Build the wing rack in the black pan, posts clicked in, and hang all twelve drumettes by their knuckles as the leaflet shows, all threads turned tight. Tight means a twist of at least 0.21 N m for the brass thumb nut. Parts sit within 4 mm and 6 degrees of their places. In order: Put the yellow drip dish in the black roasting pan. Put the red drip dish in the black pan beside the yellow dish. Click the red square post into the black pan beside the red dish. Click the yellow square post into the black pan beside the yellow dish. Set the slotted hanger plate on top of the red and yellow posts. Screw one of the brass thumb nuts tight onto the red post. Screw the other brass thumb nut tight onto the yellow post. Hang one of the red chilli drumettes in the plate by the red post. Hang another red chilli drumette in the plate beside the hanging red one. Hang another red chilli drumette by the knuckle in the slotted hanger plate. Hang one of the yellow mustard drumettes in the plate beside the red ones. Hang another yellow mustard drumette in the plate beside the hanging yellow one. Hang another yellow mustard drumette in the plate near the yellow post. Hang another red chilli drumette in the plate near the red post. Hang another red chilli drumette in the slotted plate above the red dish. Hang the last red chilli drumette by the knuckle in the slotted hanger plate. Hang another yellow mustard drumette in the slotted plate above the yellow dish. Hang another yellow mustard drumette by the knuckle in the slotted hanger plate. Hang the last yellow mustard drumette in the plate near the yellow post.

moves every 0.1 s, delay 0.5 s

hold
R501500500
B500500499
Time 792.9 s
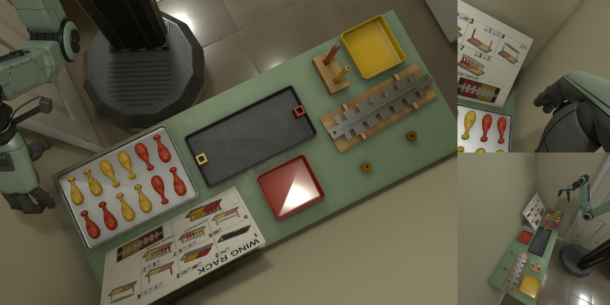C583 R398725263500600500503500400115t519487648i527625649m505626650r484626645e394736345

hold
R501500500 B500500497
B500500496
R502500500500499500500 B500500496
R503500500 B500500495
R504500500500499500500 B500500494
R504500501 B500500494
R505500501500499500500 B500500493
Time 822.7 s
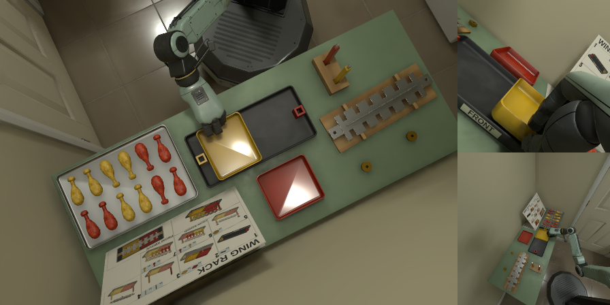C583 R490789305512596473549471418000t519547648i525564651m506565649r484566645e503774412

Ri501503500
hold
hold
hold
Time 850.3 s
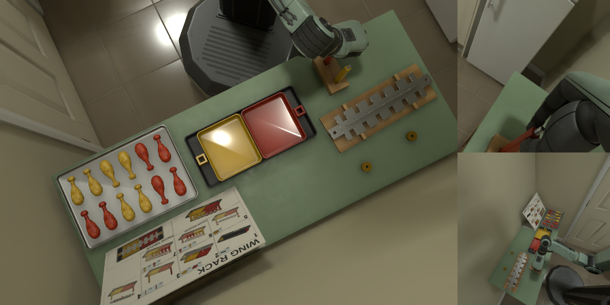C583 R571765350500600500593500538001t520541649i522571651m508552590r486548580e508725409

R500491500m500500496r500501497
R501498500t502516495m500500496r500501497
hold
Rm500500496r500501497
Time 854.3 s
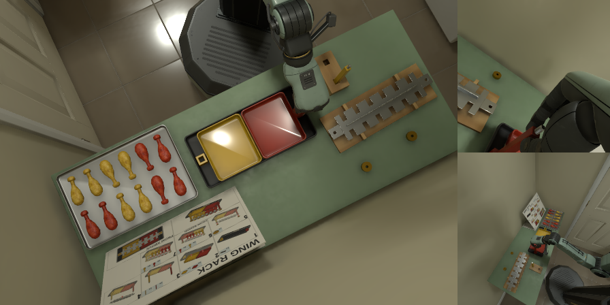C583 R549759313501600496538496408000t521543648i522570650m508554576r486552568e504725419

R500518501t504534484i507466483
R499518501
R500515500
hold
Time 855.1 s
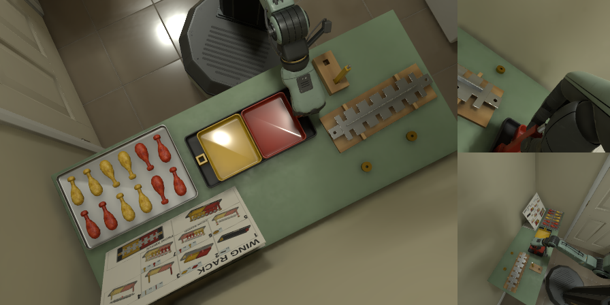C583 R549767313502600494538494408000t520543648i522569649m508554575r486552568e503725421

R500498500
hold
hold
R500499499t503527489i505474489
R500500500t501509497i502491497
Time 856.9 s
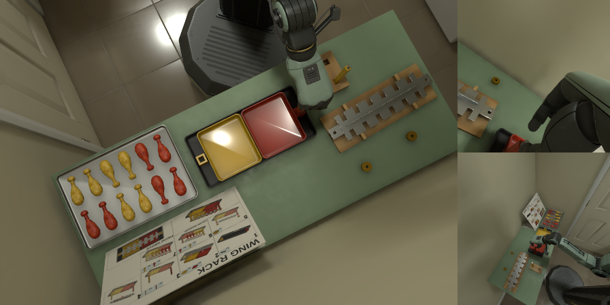C583 R552752314502600495538494407013t520534648i521578649m508553578r486551571e504725418

R520502513502500500500
R510501506
hold
hold
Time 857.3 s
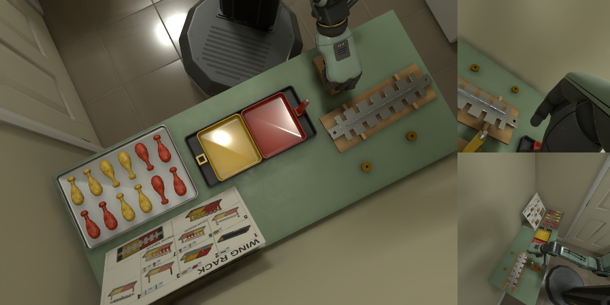C583 R568750329500600497537497407023t519527648i520586649m508552588r486549578e503725419

hold
hold
hold
hold
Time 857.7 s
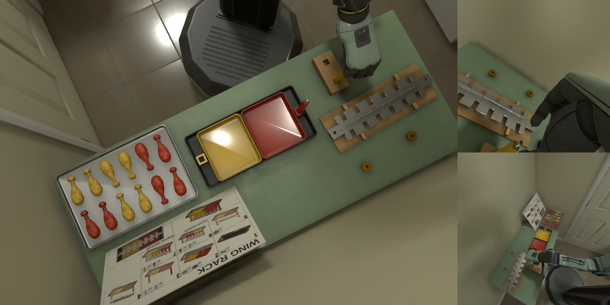C583 R578750335500600500537500407024t519526649i520586649m508552589r486548579e504725417

R500501499
hold
R500500500
hold
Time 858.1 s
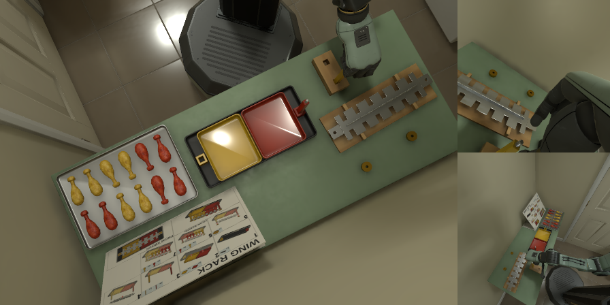C583 R578750336500600500538500407024t519526649i520586649m508552589r486548579e504725417

hold
R500508500t500505500i499499501
R500517500t500506500i500497501
R500524500t500506499i500496500
R500527500t500505500i501493500
R500524500t500504500i501494500
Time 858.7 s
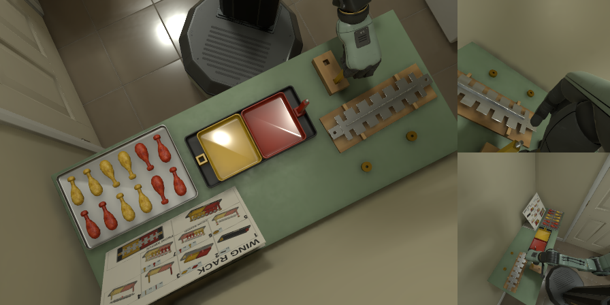C583 R578751335500600500538500407024t519526649i520586649m508552589r486548579e504725417

R500517501t500503500i501495500
R500509501t500504500i501494500
Rt500504500i500494500
Rt500504500i500495500
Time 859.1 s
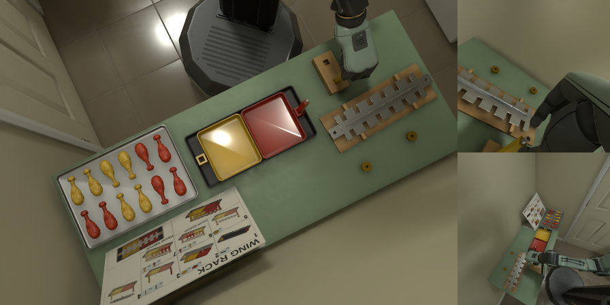C583 R578757335500600500538500407017t520532649i520584650m508552589r486548579e503725418

Rt499504500i500494500
Rt500504500i501494500
Rt500502500i501494500
Rt501506498i501494498r500500499
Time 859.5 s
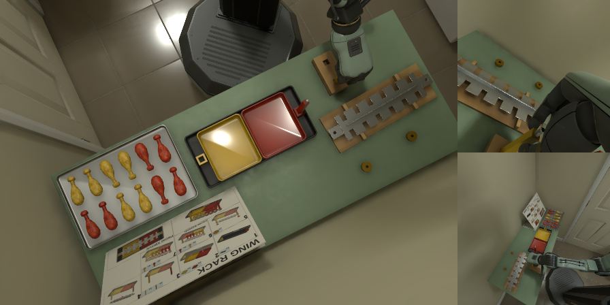C583 R578765336500600500538500407009t520536649i521577650m508553589r486548579e501725420

Rt501513496i502488495m500500496r500500497
Rt502519493i503483493r500500496
R500498499t502518494m500500496
R500487500t502518494i503482494m500500496r500500497
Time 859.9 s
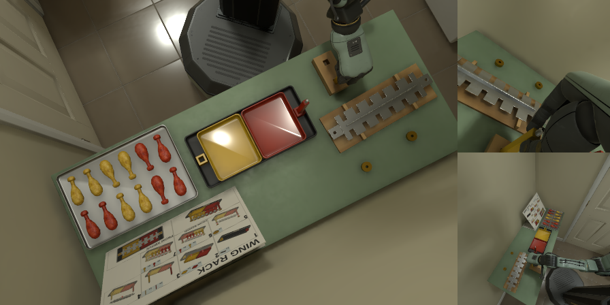C583 R578765336500600500538500407002t519540649i521571651m508553589r486548579e501725420

R500476500m500500496r500500497
R500472500m500500496r500501497
R499475500m500500496r500501497
R500485500
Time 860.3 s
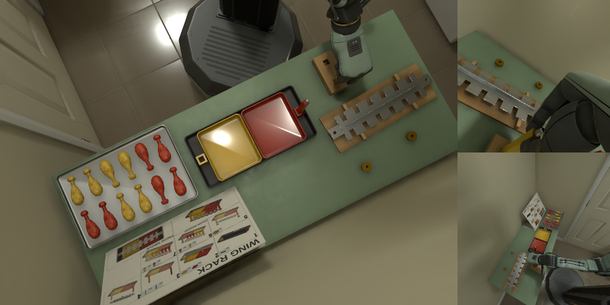C583 R578765336500600500538500407000t519541648i522569650m508553586r486548577e501725420

Rt503518494m500500497r500501497
hold
Rm500501498r500501497
R498499500
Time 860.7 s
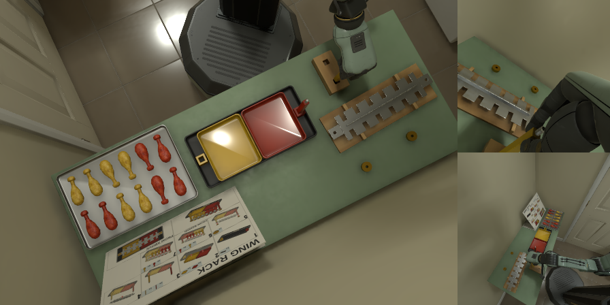C583 R578757335500600500538500407000t519542648i522569651m508553581r486549573e503725418

R490498497
R479497492499499500500
R464494486
R453492483499500500500
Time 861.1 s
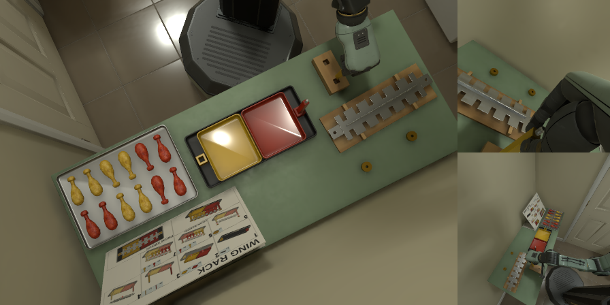C583 R578753335500600500538500407000t519542648i522569651m508553577r486550569e504725417

R451492480498501500500
R453492479498501500500
R454493479
R454493477499500500500
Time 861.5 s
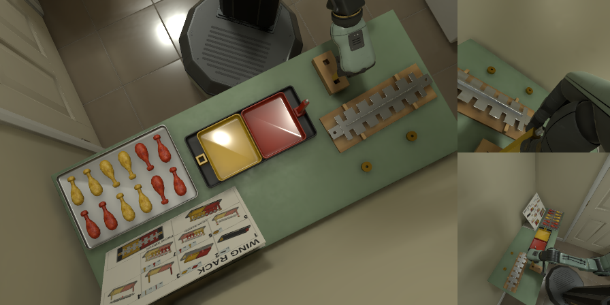C583 R574752334500600500538499408000t519542648i522569651m508554576r486551568e502725419

R454493474498500500500
R453493471
R452493468499501501500
R451495464499501501500
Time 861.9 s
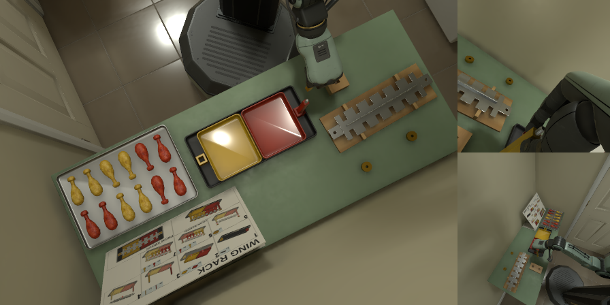C583 R553749325501600498538497408000t519542648i522569651m508554576r486551568e501725424

R451498463t504518494i502482493m500500499r500501500
R450501464
R449504465
R449508466499501500500
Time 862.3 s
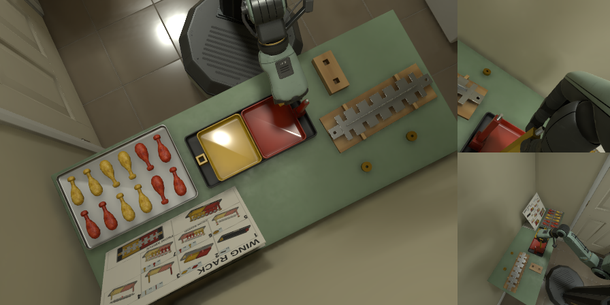C583 R532746314502600496538495408000t519542648i522569651m508554576r486551568e504725420

R450511467
R453512470
R458512474
R469509481
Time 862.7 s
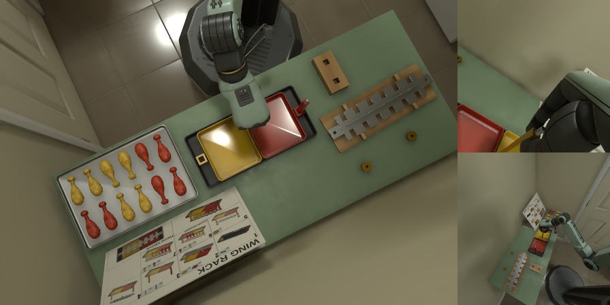C583 R511745298502600496538495408001t520542648i521569651m508554576r486551568e503724404

R481506488
R492503494
hold
hold
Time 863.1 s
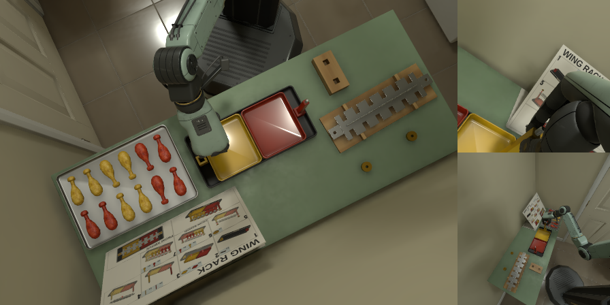C583 R489750283503600495537495407001t520542648i522569650m508554576r486552568e496721390

hold
R501504501
R501509501501499500500
R501510501
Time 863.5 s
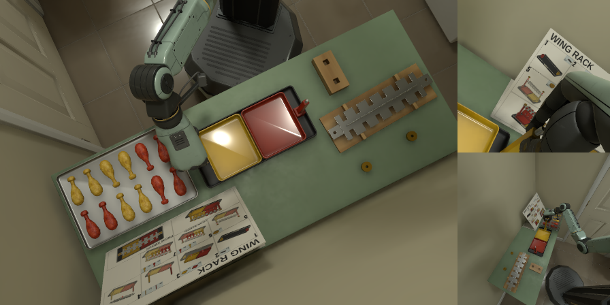C583 R479753277502600495537494407001t520542648i522569650m508554576r486552568e492719384

R500507500
R500504500
hold
hold
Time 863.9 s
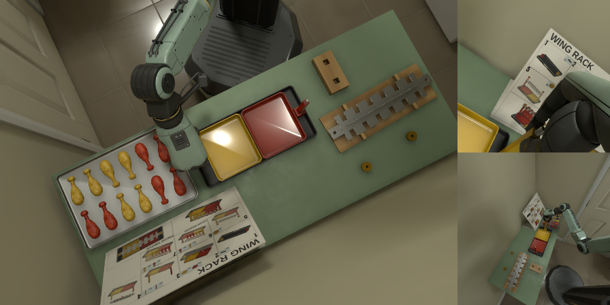C583 R479753277502600495537494407001t520542648i522569650m508554575r486552568e492719384

R500507500t503522492i504479491m500500501
R500516500t504533486i506468484
R500520501t505536484i507465482
R500519500t505536484
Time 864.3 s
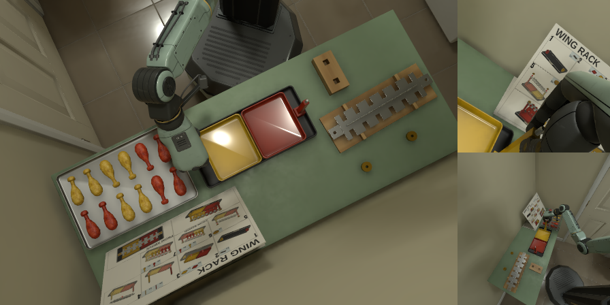C583 R479757277502600496538495408001t520542648i522569650m508554575r486552568e492719384

R500516500i506464481m500500499
R500513500
R500515501
R500519501
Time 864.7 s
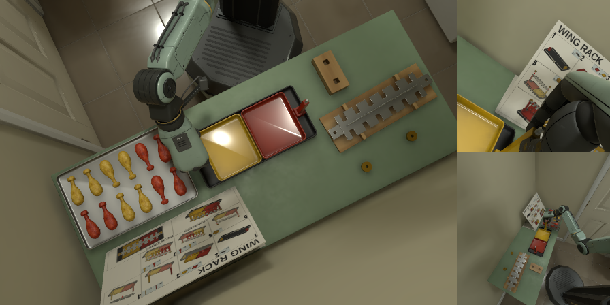C583 R479760277502600496538495408000t520542648i522568650m508554576r486552568e492719385

R500519501
Rt504536484
hold
hold
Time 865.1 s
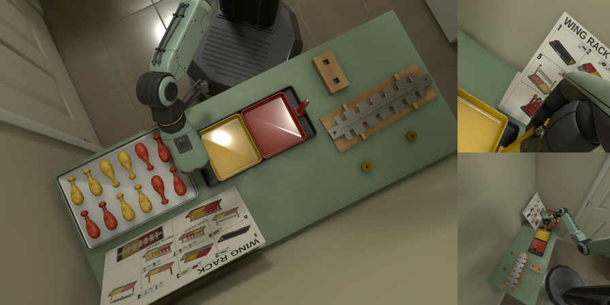C583 R479765277502600495538494408000t520543648i522568650m508554576r486552568e492719385

R501509500
R501505500501500500500
R500501500
R500498500500500500500
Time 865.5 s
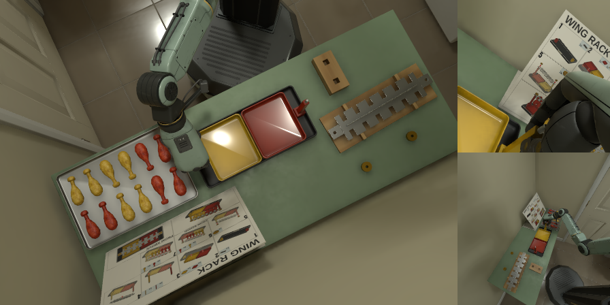C583 R479767277502600494538494408000t519542648i523568650m508554576r486552568e492720386

hold
hold
Rt503528489i504473488
Rt501510497i501490497
R500500499t500499500i500500499
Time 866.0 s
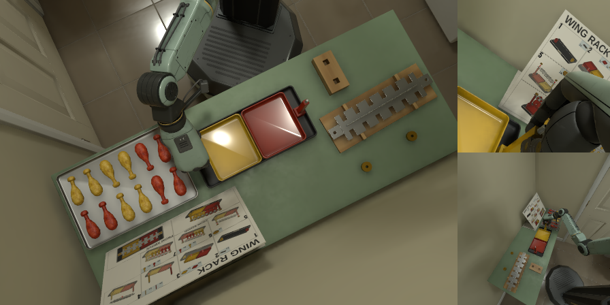C583 R479767277502600495537494407000t519542648i523568650m508554576r486552568e493720386

R500499499i500501500
R500493500
R500485500t500500499
R500478500t500498499i500502499
R500473500t500494499i499507499m500499503r500499503
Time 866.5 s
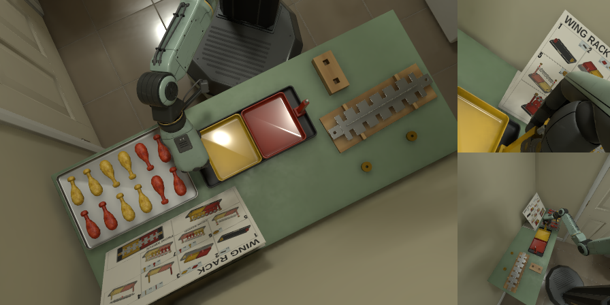C583 R479767277502600495537494407000t519542648i522568650m508554575r486552568e493720386

R501477500t501491500i498511499m500499505r500499506
R501484500t501490501i498512501m500499509r500499506
R500493500t500493501i498509501m500499508r500499507
R499498500m500501505r500499505
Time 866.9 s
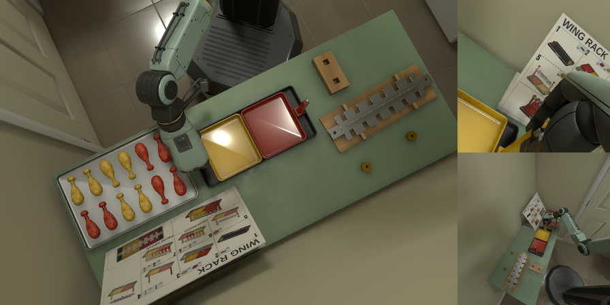C583 R479763277502600494537494407004t519539649i522570651m508554575r486552568e492720386

Rm500500503r500498505
Rt500499500m499500503
hold
Rt500496501i500506501m499501506r500500501
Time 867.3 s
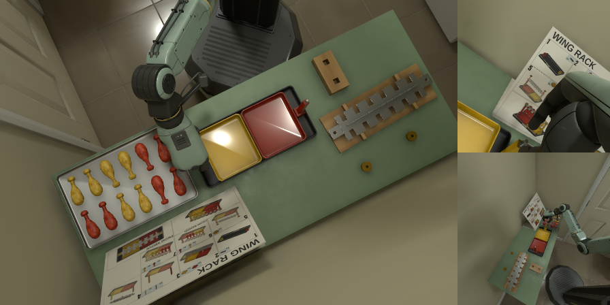C583 R479754277502600494537494407017t519530648i521581650m508553581r486550573e492719384

Rt500484502i500516501m499502522r500498515
Rt500472501i503529500m498533552r498513546
Rt501468498i506530498m498560553r497547562
Rt501476497i504518499m499561534r497574546
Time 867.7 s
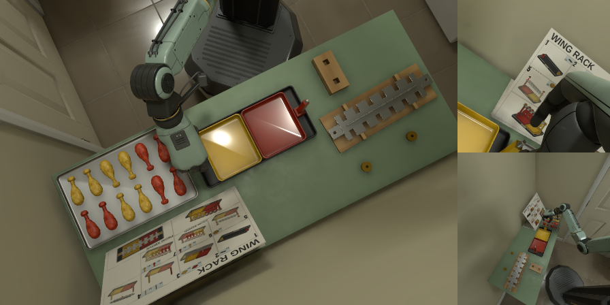C583 R479753277502600494537494407023t519527649i520585650m508552587r486548579e492719384

Rt500487497i505510498m500542509r499563518
Rm500520501r501529502
Ri502503499r501512498
Rr500505499
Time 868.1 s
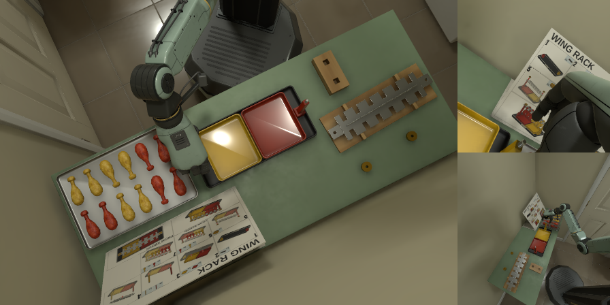C583 R479753277502600495537494407050t519511651i520603652m507557616r486546600e492719384

hold
hold
hold
hold
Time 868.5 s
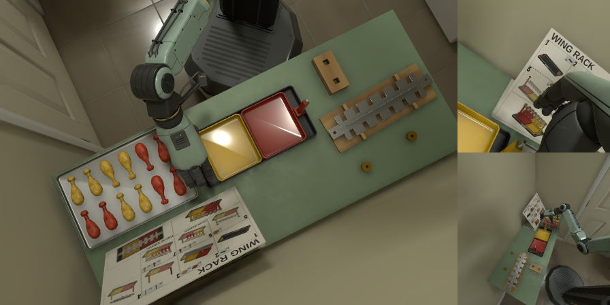C583 R479753277502600495537494407115t519488648i527621650m505622650r484621647e492719384

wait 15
R510498503500499501500t500507502i500499500m500499500r500499500
R522497507500498501500t500510502i500496500m500495500r500495500
R537499510500498501500t500513501i500494500m500492500r500492500
R549500511501497501500t500512500i500494499m500490500r500490500
R557503509501497501500t500509499i500496498m500490499r500490500
R560507506501498500500t500509500i500495499m500489500r500490500
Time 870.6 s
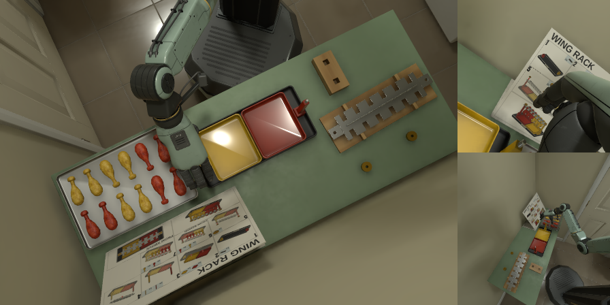C583 R479753277502600495537494407115t519487647i527622650m505625650r484626646e492719384

R561510504500498500500t500509500i500493499m500489500r500489500
R560511503500498500500t500510500i500491500m500489500r500489500
R560511501t500511500i500490500m500489500r500489500
R560513501500499499500t500510500i500490500m500489500r500489500
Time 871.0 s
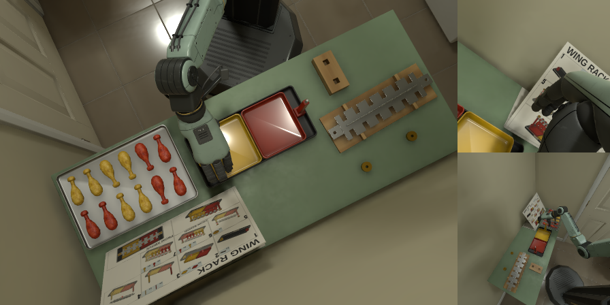C583 R494753281500600495541495409095t519501649i527613651m505617650r484618646e497721389

R560514502500498499500t500509500i500489500m500489500r500489500
R560514504t500508500i500489500m500489500r500489500
R560514508501499500500t500508500i500489500m500490500r500490500
R558514512501499500500t500508500i500489500m500495500r500494500
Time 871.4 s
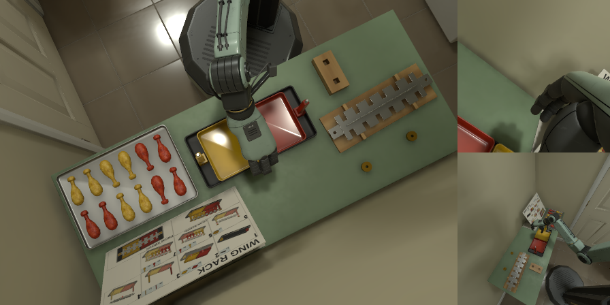C583 R520757283499600496543497410072t519512649i527605650m506603650r484604646e504723394

R557513516500498499500t500502500i500495500m500495500r500494500
R556514520t500503500i500496500m500496500
R555513524501499499500t500503499i500497499m500498499
R553513528501498499500t501515497i500491498m500496499
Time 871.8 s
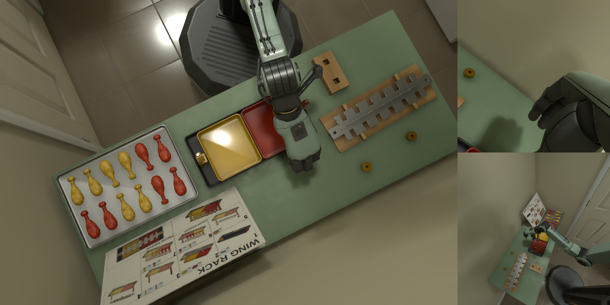C583 R547763285499600497545497411047t519524649i527591650m506589650r484590646e510722394

R551513530t500501500i500499500m500499500
R549512533501499499500t501506499i500497500m500498500
R545511534501498499500t500494501i500504501m500501500
R540509532501498499500
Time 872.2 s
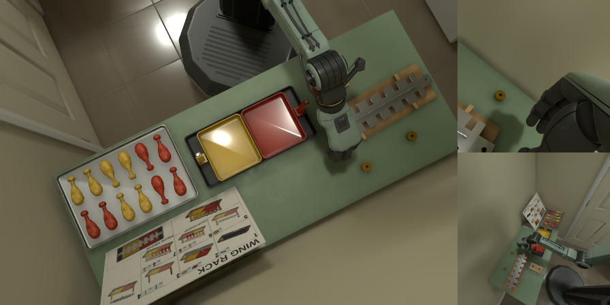C583 R572769292499600497547498412032t519530649i527582650m506581650r484581646e516722394

R529507524
R518505516m500500501
R508503508
hold
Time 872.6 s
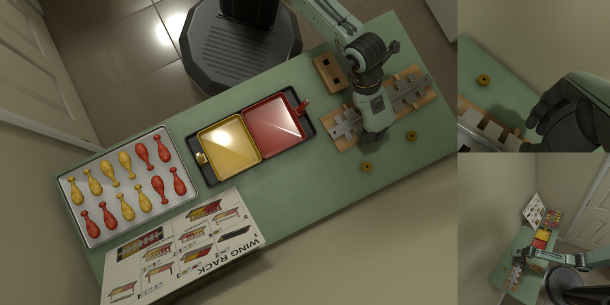C583 R595774305499600499548499412022t520537648i527577649m506579649r484580646e522721396

hold
hold
R500506500i500499500m500498499r500498500
R500512500t500504500i500496500m500494499r500494500
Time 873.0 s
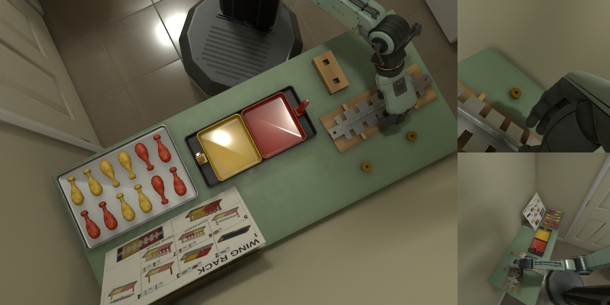C583 R609778316499600499550500413027t520533648i527580650m506580649r484580646e526721398

R500518500m500495500
R500521500i500495500m500496500r500494500
R499519500t500503500i500495500m500496500r500494500
R499513500500500500500i500495500m500495500r500494500
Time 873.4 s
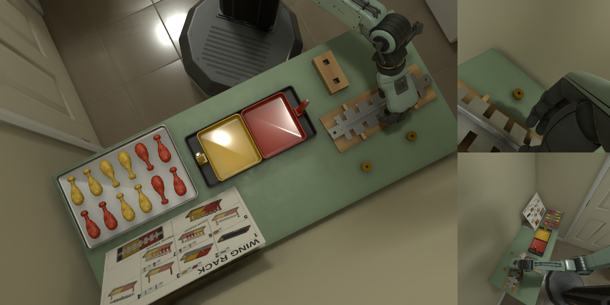C583 R609778317500600500550500413027t520533648i527580650m506579650r484580646e526721398

R500506499t500503500i500495500r500494500
Rt499503500i500495500m500495500r500494500
Rt499503500i500495500m500495500r500494500
Rt500503500i500495500m500495500
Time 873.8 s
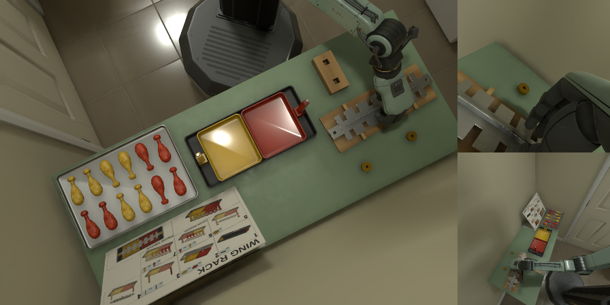C583 R609785317500600500550500413019t520537648i527575650m506574650r484574646e526721397

Rt500504500i500495500m500495500r500499499
Ri500495500
Rt500499500i500499500m499500500r500499499
Rt501508498i500496498m500498499
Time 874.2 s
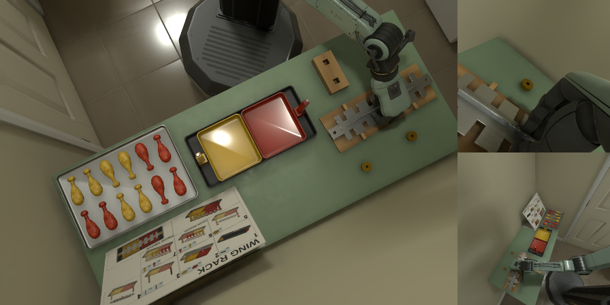C583 R609789316500600500550500413010t520540648i527569650m506569650r484566646e527721397

Rt502517494i500491496m500496497r500498499
R500499500t502522492i500488495m501494497r501498499
R500489500r501497499
R500477500t502521492i499488495m500493497
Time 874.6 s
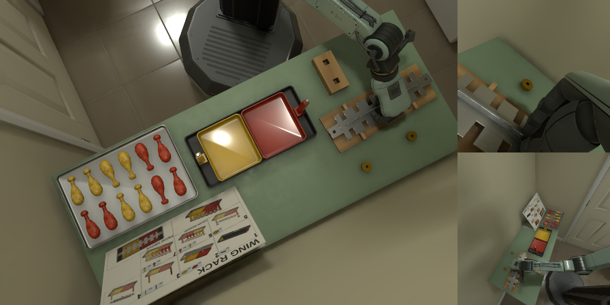C583 R609789316500600500550500413002t519543649i527564651m506563650r484564645e527721397

R501471499i498487495r500498499
R500472500
R500482501r500499500
hold
hold
